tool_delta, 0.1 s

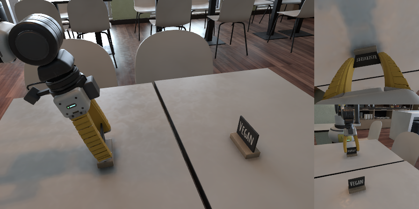R -128 359 390, 28 96 5, -20 0 98, 73. Camera 1149, -1 55 84, 100 2 0

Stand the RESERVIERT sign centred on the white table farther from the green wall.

R499500498500500500492
